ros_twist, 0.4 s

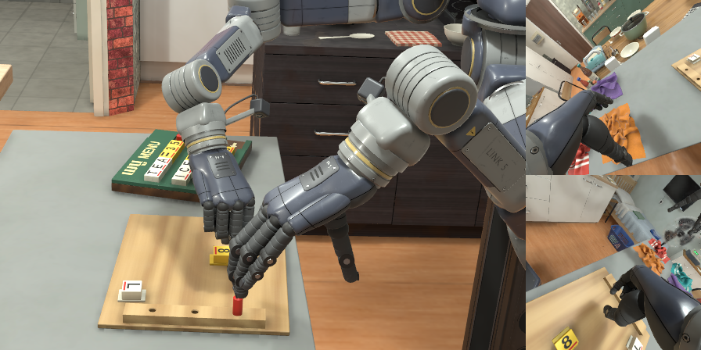R 450 196 90, -2 1 -100, -34 94 1, 12, tips 15 27 124, 15 66 126, 7 43 74, -10 40 66, -21 39 60. L 428 549 248, 0 0 -100, -100 0 0, 96, tips 15 12 123, 21 -106 124, 4 -106 125, -13 -107 122, -28 -104 102. Base. Camera 596 1319 716, -15 -90 -41, -99 14 5

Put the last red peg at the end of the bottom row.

right_twist: {linear: {x: -0.003, y: 0.182, z: -0.030}, angular: {x: 0.00, y: 0.00, z: -0.32}}
right_gripper: {position: 0.013}
right_thumb: {thumb_x: 0.000, thumb_y: 0.000, thumb_z: 0.000}
right_index: {index_x: 0.000, index_y: 0.000, index_z: 0.000}
right_middle: {middle_x: 0.000, middle_y: 0.000, middle_z: 0.000}
right_ring: {ring_x: 0.000, ring_y: 0.000, ring_z: 0.000}
right_little: {little_x: 0.000, little_y: 0.000, little_z: 0.000}
left_twist: {linear: {x: 0.000, y: 0.001, z: 0.000}, angular: {x: 0.00, y: 0.00, z: 0.00}}
left_gripper: {position: 0.096}
left_thumb: {thumb_x: 0.000, thumb_y: 0.000, thumb_z: 0.000}
left_index: {index_x: 0.000, index_y: 0.000, index_z: 0.000}
left_middle: {middle_x: 0.000, middle_y: 0.000, middle_z: 0.000}
left_ring: {ring_x: 0.000, ring_y: 0.000, ring_z: 0.000}
left_little: {little_x: 0.000, little_y: 0.000, little_z: 0.000}
cmd_vel: {linear: {x: 0.000, y: 0.000}, angular: {z: 0.000}}
